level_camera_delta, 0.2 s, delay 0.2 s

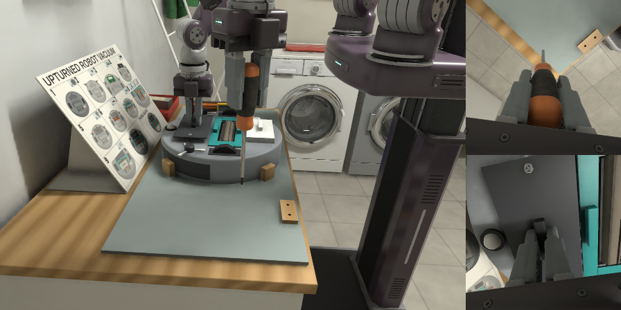R -94 329 839, 1 100 0, 100 -1 -5, 11. L 24 150 481, -1 100 0, 85 0 53, 30. Base. Camera 436, 1 46 89, 100 -3 0

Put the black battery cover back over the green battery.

R500510500500500500489 L500500500500500500491 B500500500
